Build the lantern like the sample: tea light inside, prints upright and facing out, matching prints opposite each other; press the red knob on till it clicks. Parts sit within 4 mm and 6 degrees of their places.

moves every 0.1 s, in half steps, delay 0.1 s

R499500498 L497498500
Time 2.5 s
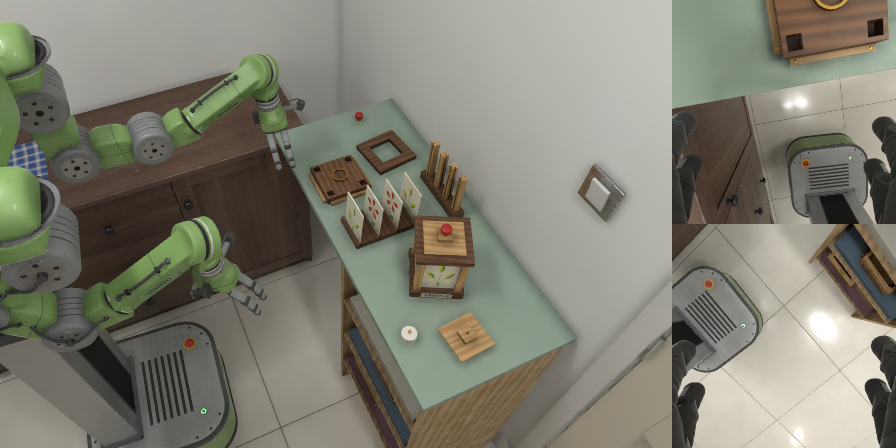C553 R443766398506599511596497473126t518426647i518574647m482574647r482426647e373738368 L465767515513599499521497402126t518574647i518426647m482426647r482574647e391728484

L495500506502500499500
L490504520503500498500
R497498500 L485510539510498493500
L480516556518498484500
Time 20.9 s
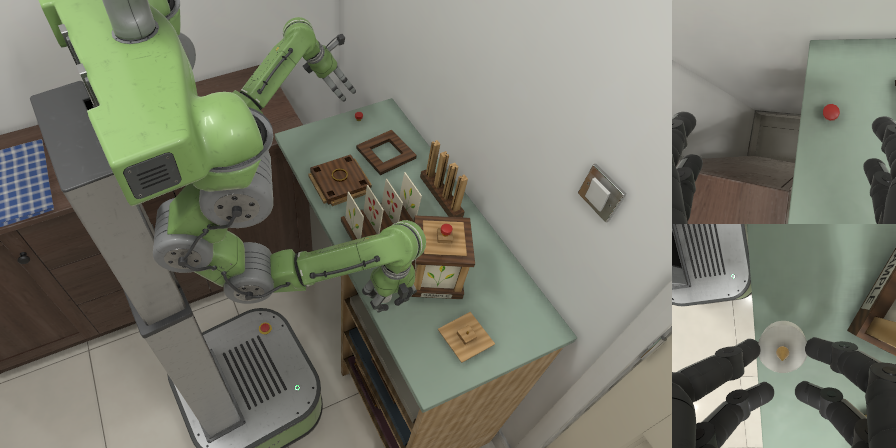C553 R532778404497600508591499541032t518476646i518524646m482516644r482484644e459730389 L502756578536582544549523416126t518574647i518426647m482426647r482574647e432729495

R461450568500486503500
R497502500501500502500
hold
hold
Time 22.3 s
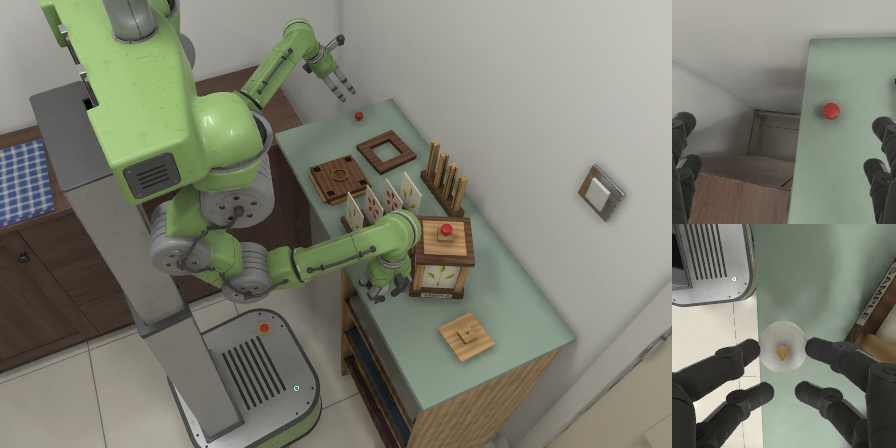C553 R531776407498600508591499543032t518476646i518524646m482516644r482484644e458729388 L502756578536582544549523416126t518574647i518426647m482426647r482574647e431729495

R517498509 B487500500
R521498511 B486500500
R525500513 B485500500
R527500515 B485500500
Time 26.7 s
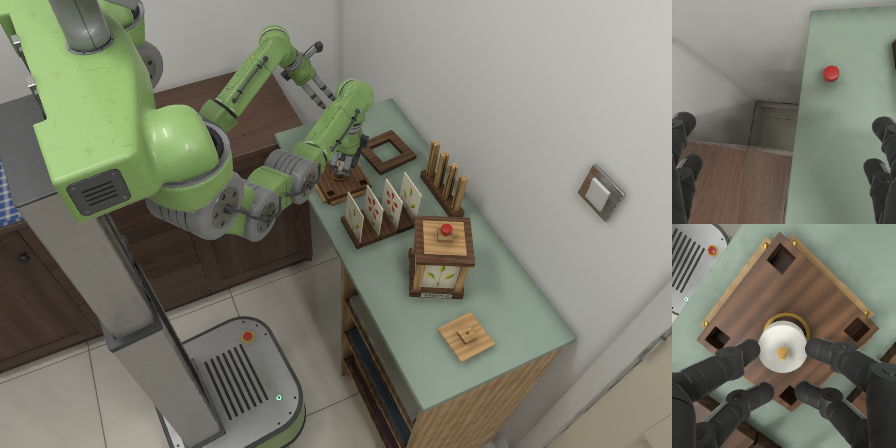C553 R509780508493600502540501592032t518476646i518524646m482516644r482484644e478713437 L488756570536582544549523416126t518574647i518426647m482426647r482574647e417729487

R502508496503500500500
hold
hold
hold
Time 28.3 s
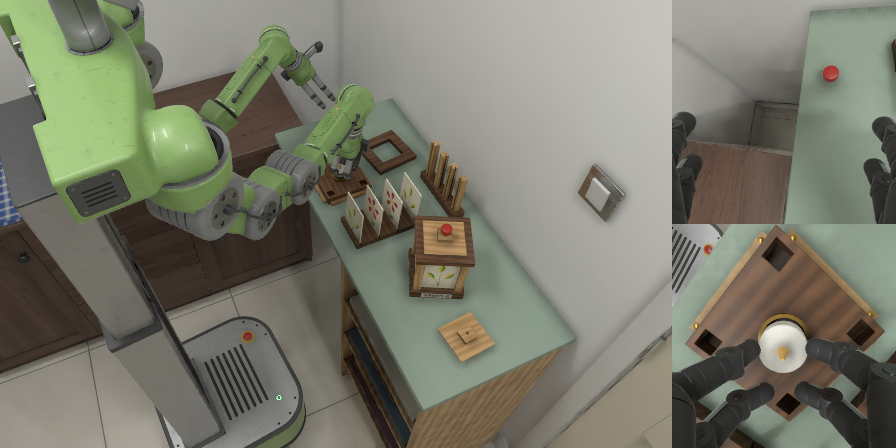C553 R510783508493600503540500592032t518476646i518524646m482516644r482484644e478713438 L487756570536582544549523416126t518574647i518426647m482426647r482574647e417729487

R499506496
R499506496
R499508496
R500508497
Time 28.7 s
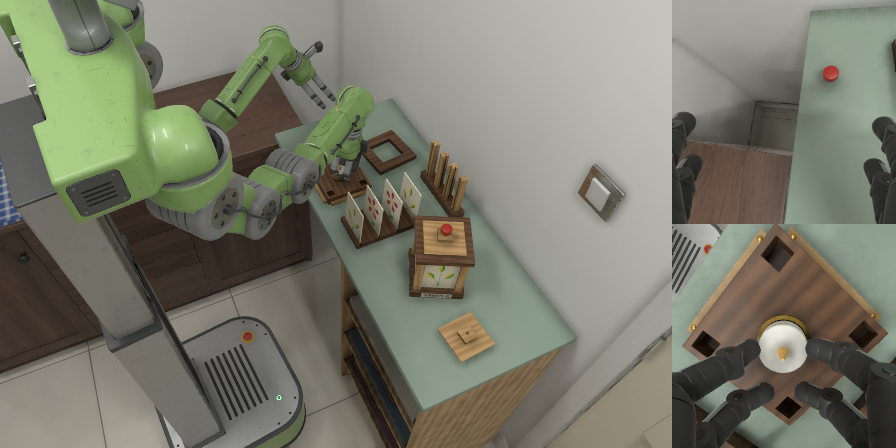C553 R509784508493600503540500592032t518476646i518524646m482516644r482484644e478713438 L487756570536582544549523416126t518574647i518426647m482426647r482574647e417729487

R500508497
R498506497
R498502497e505486506
Re504490505
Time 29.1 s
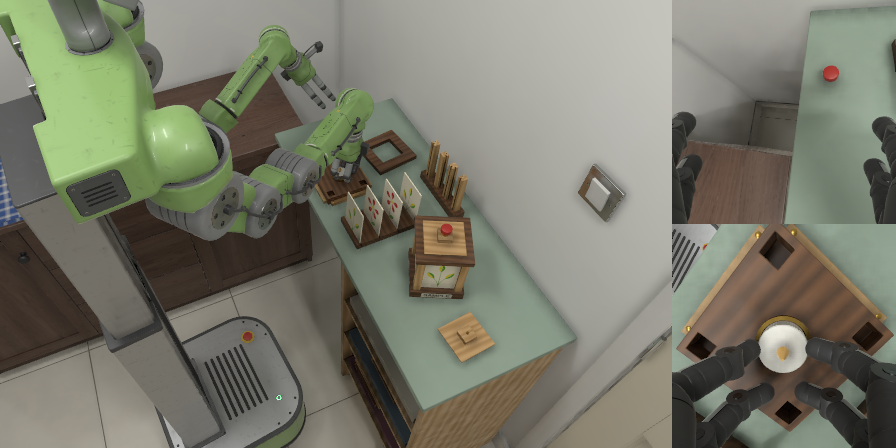C553 R510786508493600503540500592032t518476646i518524646m482516644r482484644e478713438 L487756570536582544549523416126t518574647i518426647m482426647r482574647e417729487

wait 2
Rt500503499i500496499
Rt500501500i500499500
R499500496500500500500t500499500i500501500m500501500r500499500
Rt500498500i500502500m500502500r500498500
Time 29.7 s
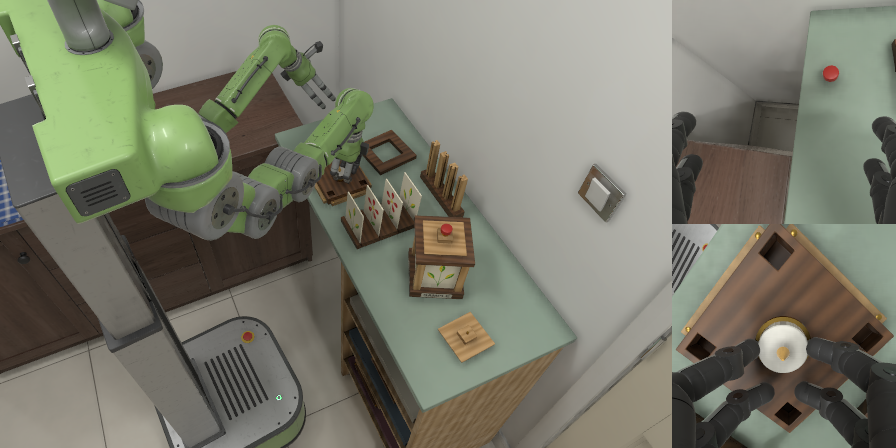C553 R510786508492600503540500592033t518475647i518525646m482516644r482484644e479712438 L487756570536582544549523416126t518574647i518426647m482426647r482574647e417729487

Rt500497500i500502500m500503500r500497500
Rt500497500i500503500m500504500r500496500
Rt500492500i500508500m500512502r500487502
Rt500494500i500507500m500513502r500487502
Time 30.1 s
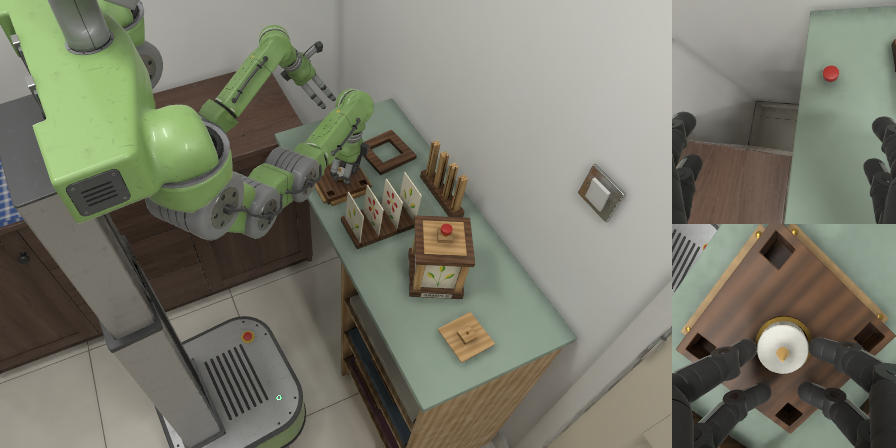C553 R510787508492600503540500592039t518472647i518527646m482519644r482481644e479712438 L488756570536582544549523416126t518574647i518426647m482426647r482574647e417729487

Ri500505500m500512502r500489502
Rr500494501
hold
Rr500498500
Rm500501500
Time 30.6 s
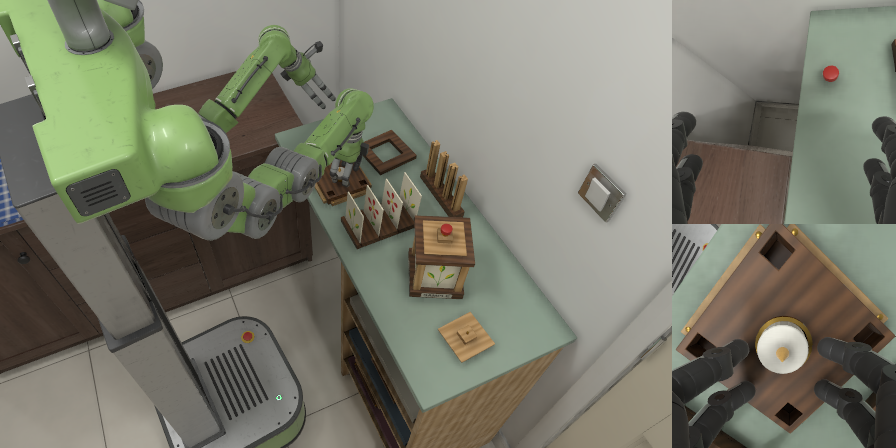C553 R510786508492600503540500592050t518467647i518533646m482532646r482467646e479712438 L487756570536582544549523416126t518574647i518426647m482426647r482574647e417729487

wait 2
R499482498
R499464498
R500450497
R501446492502500499500
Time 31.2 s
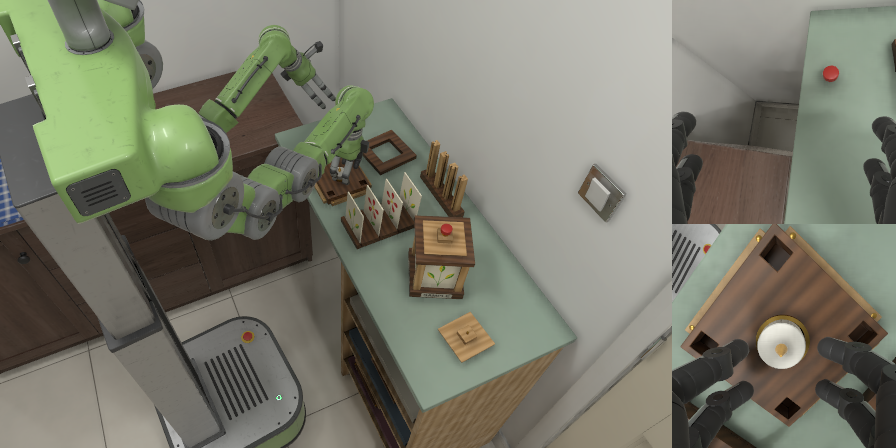C553 R510783508493600503540500592050t518467647i518533646m482533646r482467646e478712438 L488756570536582544549523416126t518574647i518426647m482426647r482574647e417729487

R514440482507500492500
R525438471513502485500
R536442458519502478500
R541448451523500475500
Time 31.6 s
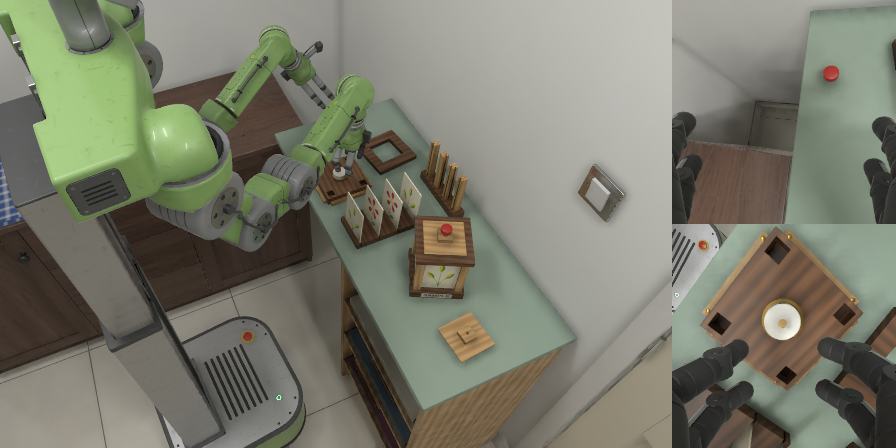C553 R513771506498600508540493591050t518467647i518533646m482533646r482467646e477714433 L487756570536582544549523416126t518574647i518426647m482426647r482574647e417729487

R545452447525500473500
R547452449526498472500
R548454451525498471500
R548454451525498471500
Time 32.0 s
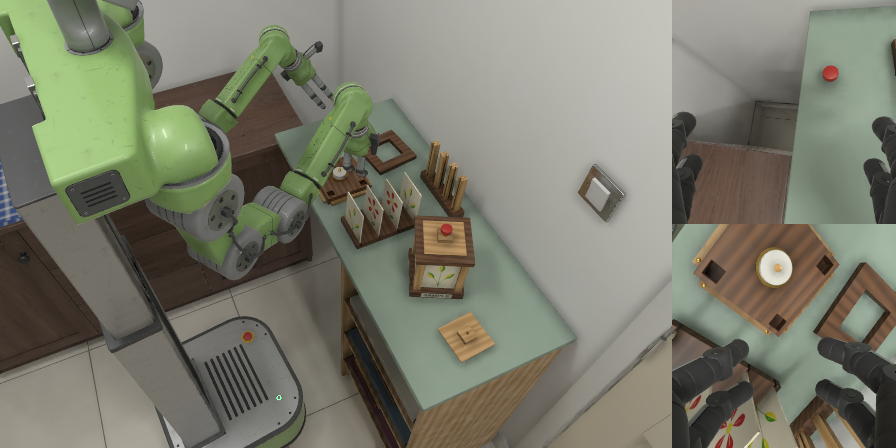C553 R522761497516595526536470588050t518467647i518533646m482533646r482467646e472723418 L487756569536582544549523416126t518574647i518426647m482426647r482574647e417729487

R547454449524496472500
R543454451522496476500
R535462460515498483500
R526472472
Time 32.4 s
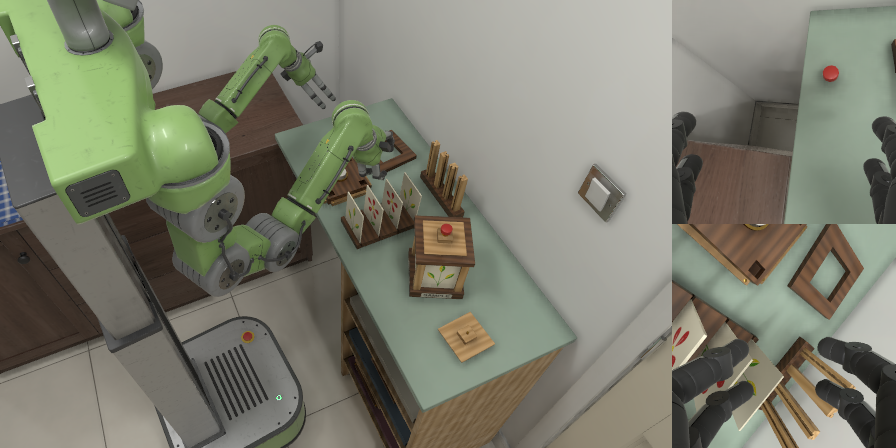C553 R532751487533585542526449582050t518467647i518533646m482533646r482467646e468729405 L487756570536582544549523416126t518574647i518426647m482426647r482574647e417729487

R516486485502500496500
hold
R499500498
hold
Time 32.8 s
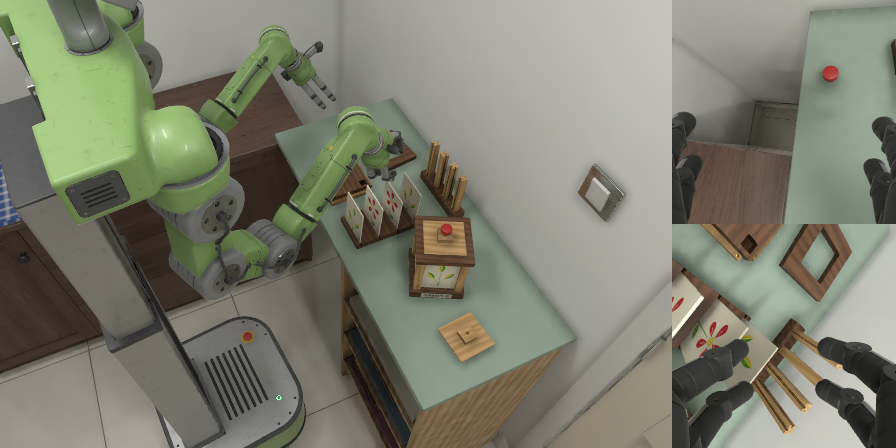C553 R536748484536582545524445580050t518467647i518533646m482533646r482467646e468730403 L488756570536582544549523416126t518574647i518426647m482426647r482574647e417729487

hold
hold
B503502498
B513509493
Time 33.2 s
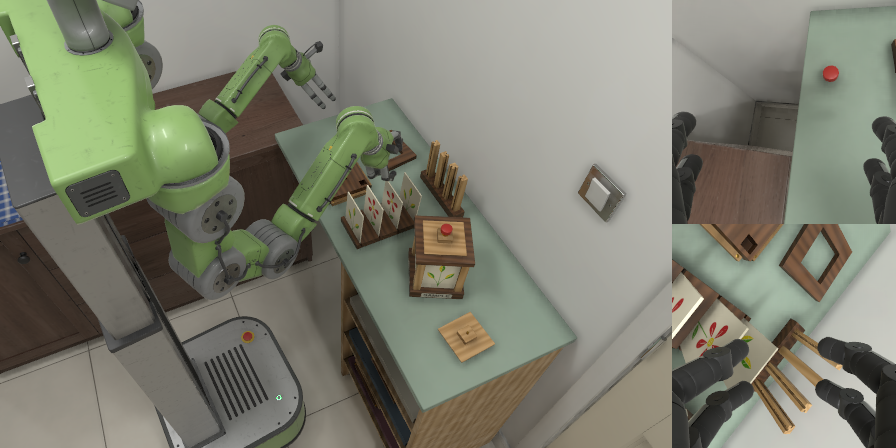C553 R536747484536582545524445580050t518467647i518533646m482533646r482467646e468730403 L487756570536582544549523416126t518574647i518426647m482426647r482574647e417729487

B526519486
B537527481
B542530479
B541528480
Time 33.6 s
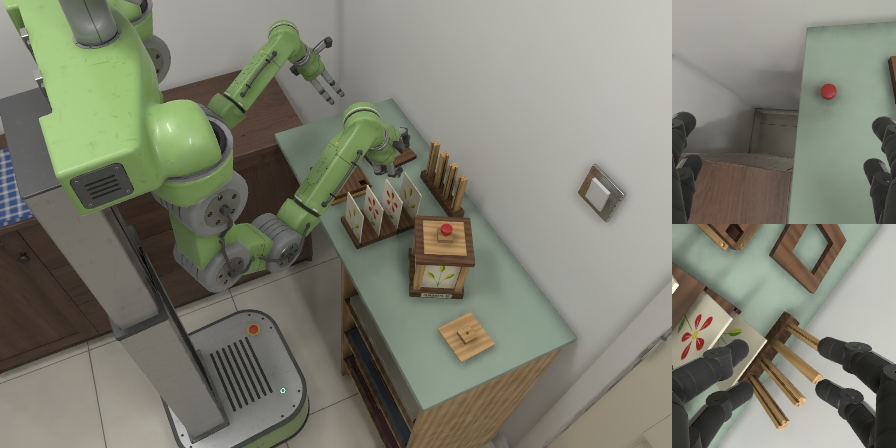C553 R542747487538581544526445579050t518467647i518533646m482533646r482467646e472730411 L497754575538582544547524415126t518574647i518426647m482426647r482574647e424729496

B532522484
B518513490
hold
hold
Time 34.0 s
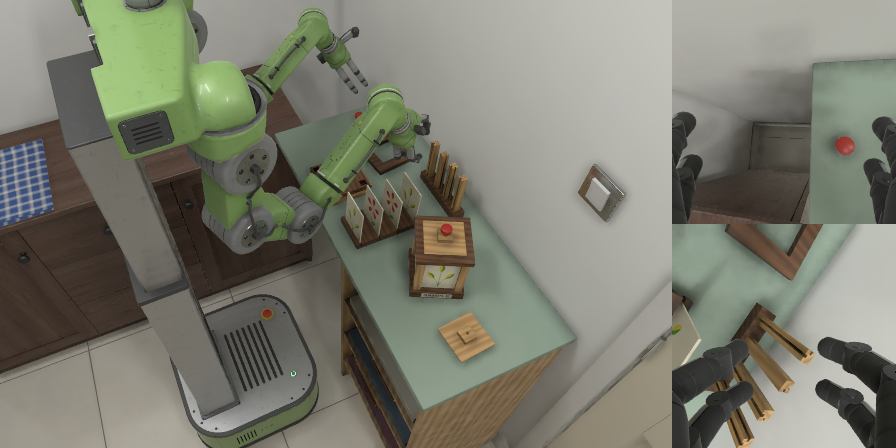C553 R555749500539583541531447579050t518467647i518533646m482533646r482467646e479730423 L514758590539583540542523412126t518574647i518426647m482426647r482574647e435729510

hold
hold
hold
hold
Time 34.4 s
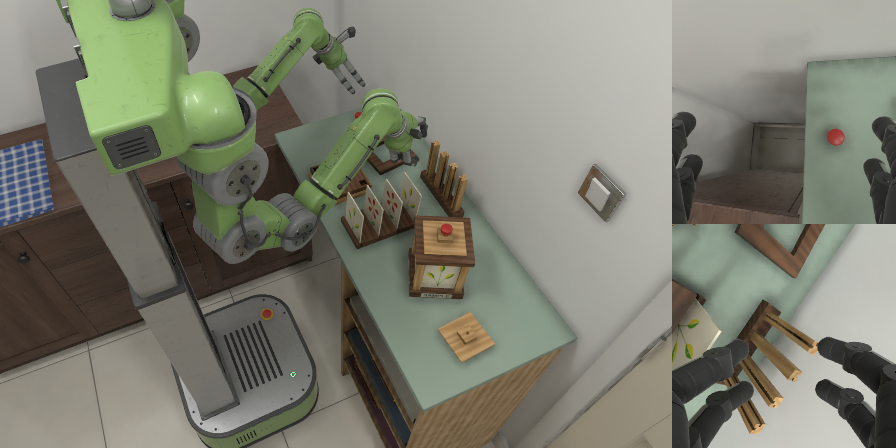C553 R552747495540581542530445578050t518467647i518533646m482533646r482467646e478730422 L511754585540582542542524413126t518574647i518426647m482426647r482574647e435729510

hold
hold
hold
hold
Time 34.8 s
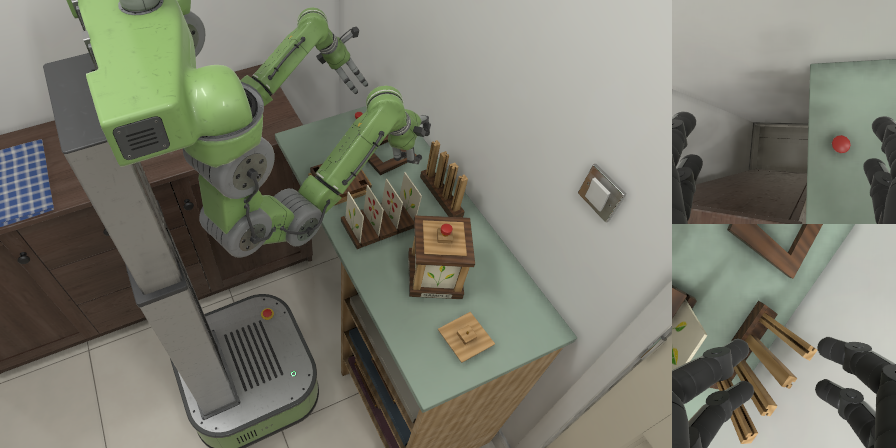C553 R554748498539582541531446578050t518467647i518533646m482533646r482467646e479730423 L513757588539583541542523412126t518574647i518426647m482426647r482574647e435729510

R512500486497504502500t500503500i500497500m500498500r500503500
R533504480493512508500t500505500i500495500m500496500r500505500
R554506469486530518500t500505500
R567506459479546529500t500505500i500495500m500496500r500505500
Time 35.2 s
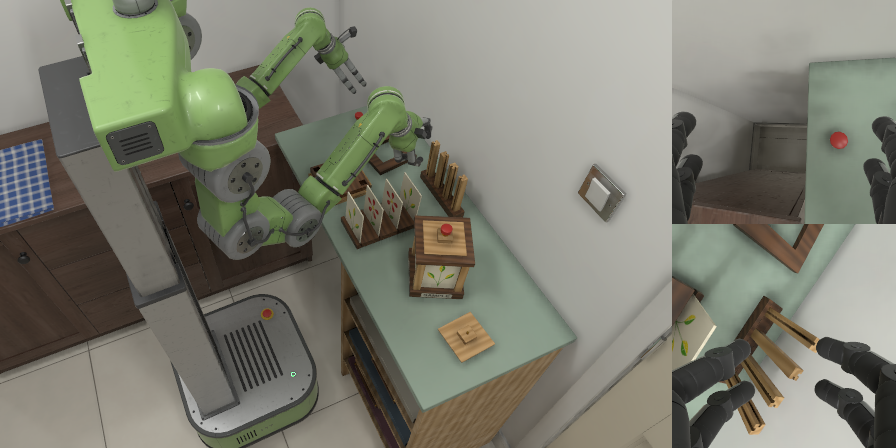C553 R556748495539584539534448578046t518469647i518531646m482532646r482469646e481729424 L512756586539582541542523413126t518574647i518426647m482426647r482574647e435729510

R573504451477554535500t500501500i500499500m500499500r500501500
R574504448478556540500t500505499i500494499m500494499r500506499
R575506447482556542500t500501500i500498500m500499500r500501500 L498496497
R575506447486552541500t500503500i500497500m500497500r500503500
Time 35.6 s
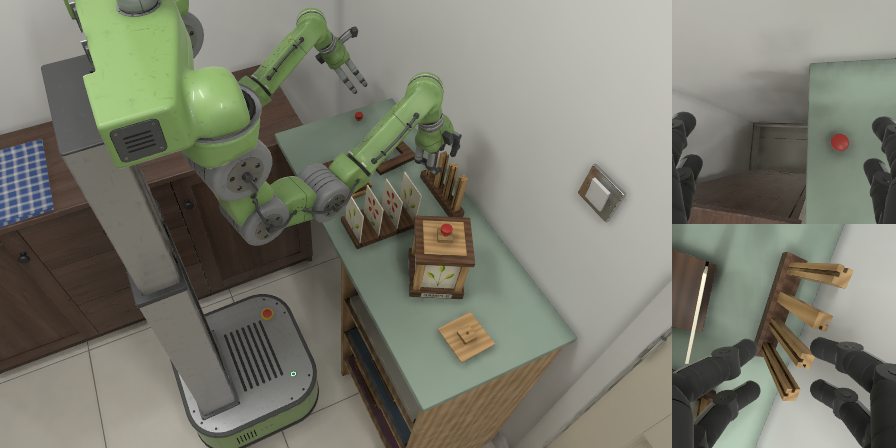C553 R571750486526596513570472565038t518473647i518527646m482528646r482473646e497717433 L512756587539582541542523413126t518574647i518426647m482426647r482574647e435729510

R568516450490544536500t500499501i500501501m500500501r500499501
R556524457494532528500t500499500
R532534473498518514500t500499500i500501500r500499500
R511540489
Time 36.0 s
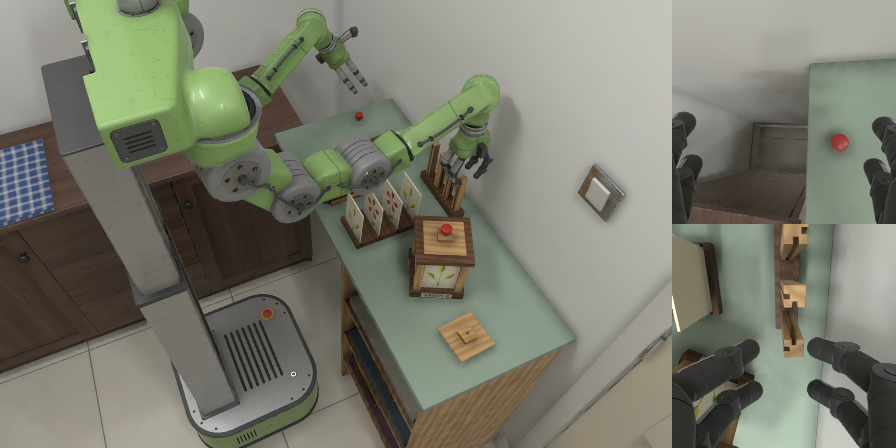C553 R584754476502600500591498541035t518474647i518526647m482526647r482474647e517702437 L512756587539582541542523413126t518574647i518426647m482426647r482574647e435729510

R498540497502500499500
R494532499
R496520498
hold
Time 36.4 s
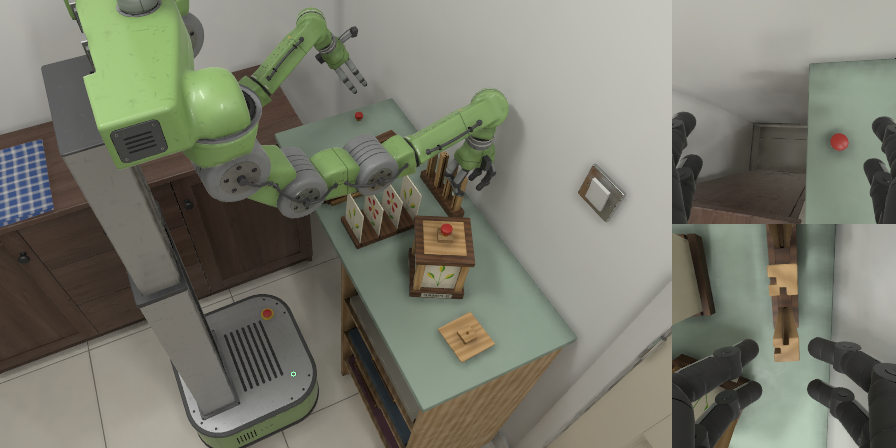C553 R586762474500600500592500538036t518474647i518526646m482526647r482474646e518703436 L512756587539582541542523413126t518574647i518426647m482426647r482574647e435729510

hold
hold
hold
hold
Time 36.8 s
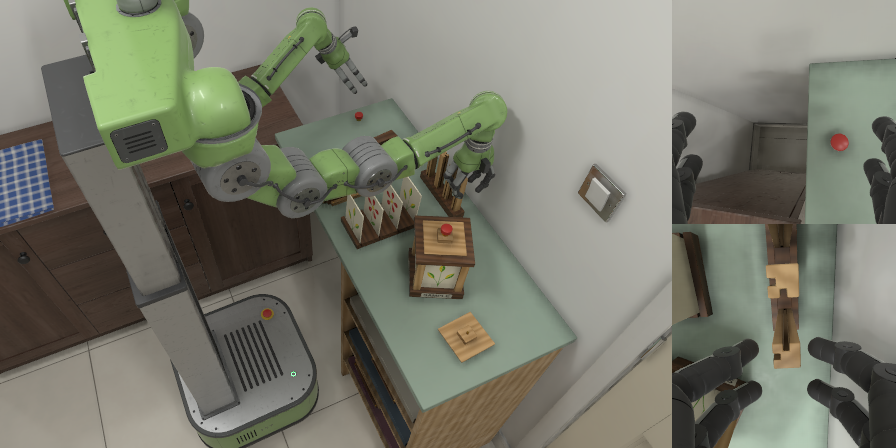C553 R586763475500600500592500538036t518474647i518526646m482526647r482474646e518704436 L512756587539582541542523413126t518574647i518426647m482426647r482574647e435729510

R497496500
R496496501
hold
hold
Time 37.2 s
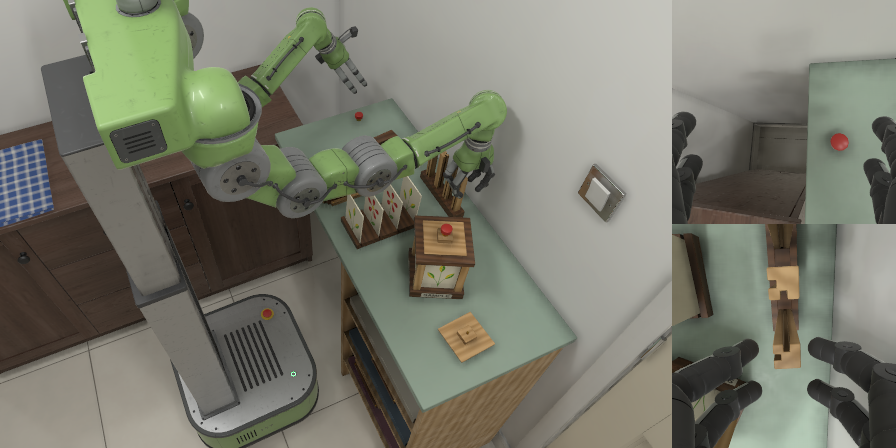C553 R586763475500600500592500538036t518474647i518526646m482526647r482474646e518703436 L512756587539582541542523413126t518574647i518426647m482426647r482574647e435729510

hold
R502502499500498500500t500505500i500495500m500495500r500505500
R503504500498496501500
Rt500505500m500495500
R499498498500498500500t500505500i500495500m500495500r500505500
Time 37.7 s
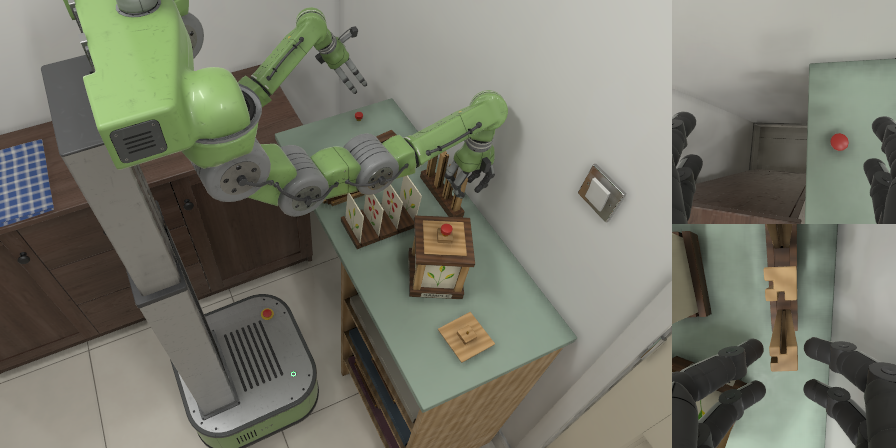C553 R586764475500600500592500540028t518478647i518522646m482522647r482478646e519703437 L512756587539582541542523413126t518574647i518426647m482426647r482574647e435729510

Rt500505500i500495500m500495500r500505500
Rt500505500i500495500m500495500r500505500
R496498498t500505500i500495500m500495500r500505500
Rt500505500i500495500m500495500r500505500
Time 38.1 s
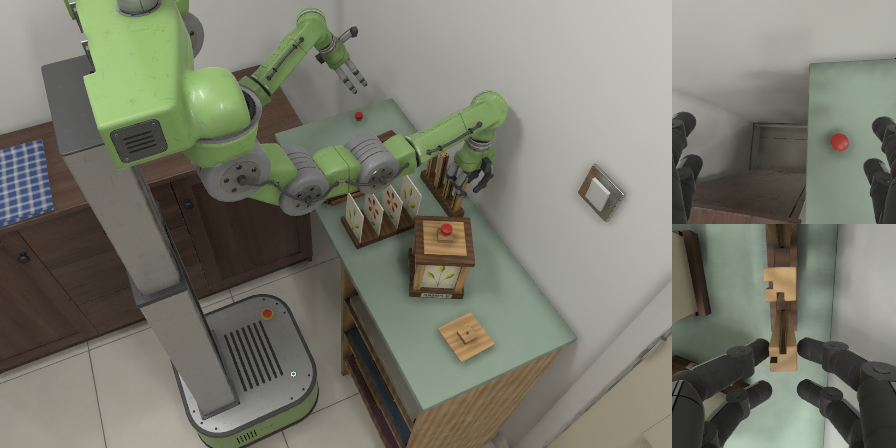C553 R586763475500600500591500540017t518484647i518517647m482517647r482483647e519702437 L512756587539582541542523413126t518574647i518426647m482426647r482574647e435729510

Rt500501500i500499500m500495500r500505500
Ri500500499m500494500r500505500
Rt500499499i500500499m500494500r500505500
Rm500494500r500505500
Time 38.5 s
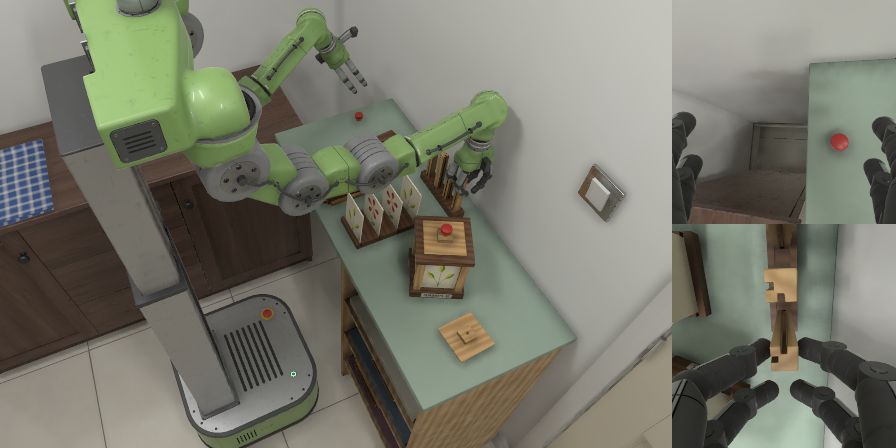C553 R586763475500600500591500540016t518485647i518517647m482511647r482488647e519702437 L512756587539582541542523413126t518574647i518426647m482426647r482574647e435729510

Rm500494500r500505500
Rr500505500
Rt500508497i500489496m500489494r500511495
Rt500524489i500467483m500468479r500531480
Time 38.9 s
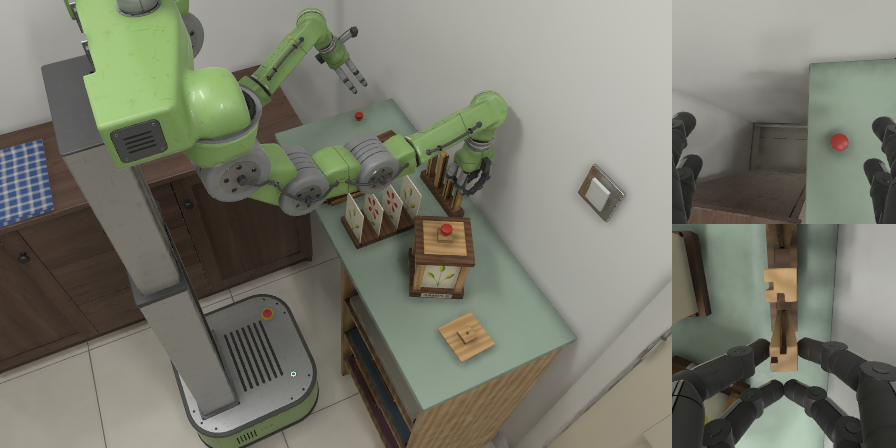C553 R586763475500600500591500540016t518484646i518517646m482506647r482493647e519702437 L512756587539582541542523413126t518574647i518426647m482426647r482574647e435729510

Rt500535477i500453465m500455459r500545460
R499496498t500537474i500451460m500453454r500547455
R499484498m500453455r500546456
R498468497t500535476i500451461m500454456r500546457
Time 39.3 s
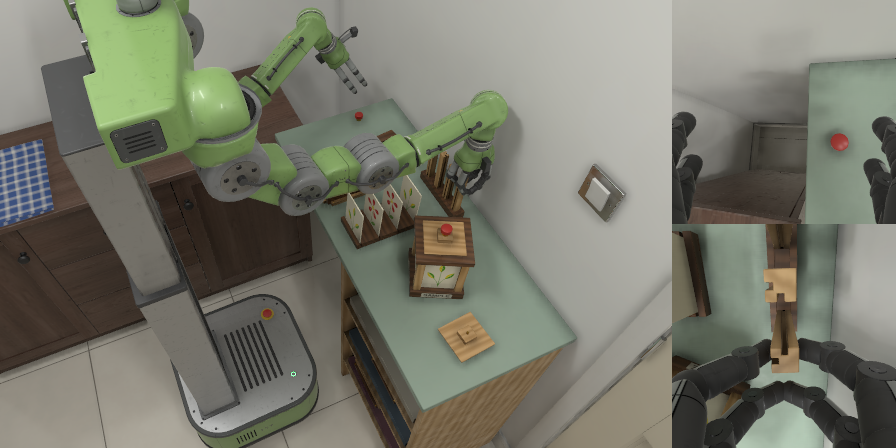C553 R586763475500600500591500540010t518488645i518515645m482504645r482495645e519702437 L512756587539582541542523413126t518574647i518426647m482426647r482574647e435729510

R498454497
R496446498i500450460
R498442497
R498442497
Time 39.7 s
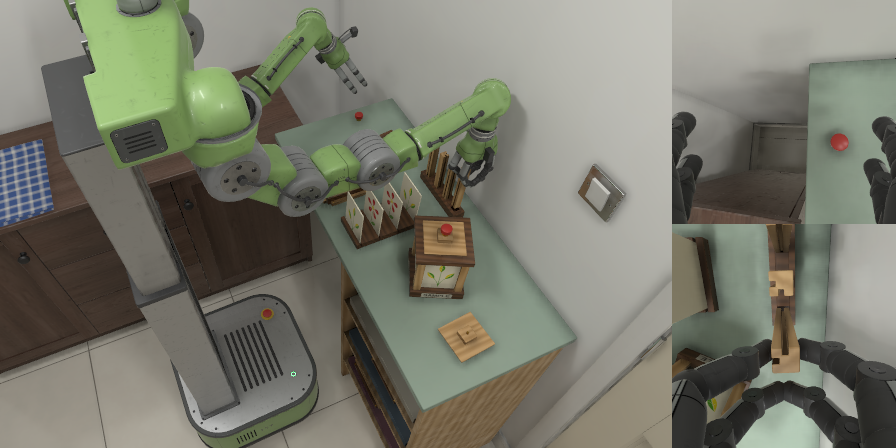C553 R586754475500600500591500540010t518488645i518515645m482504645r482495645e519700437 L512756587539582541542523413126t518574647i518426647m482426647r482574647e435729510

R498444497
R499444498
R498444497
R498442497
